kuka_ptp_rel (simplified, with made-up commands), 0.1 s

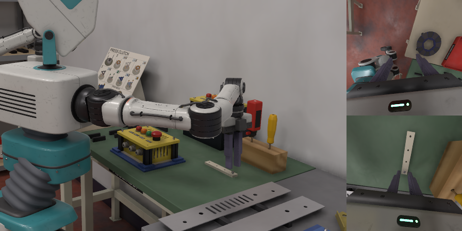R joints 101 85 -95 99 -92 100 -55, 380 -518 44, -4 -9 -100, 93 -37 -1, 27. L joints 110 71 -76 125 115 -112 -28, 316 299 168, 0 0 -100, 100 4 0, 84. Torso joints 287. Base. Camera -907 -1059 598, 82 50 -27, 53 -85 3

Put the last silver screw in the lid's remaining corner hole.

R: PTP_REL {A1 0.01, A2 -0.02, A3 0.02, A4 0.04, A5 -0.09, A6 0.03, A7 0.06}
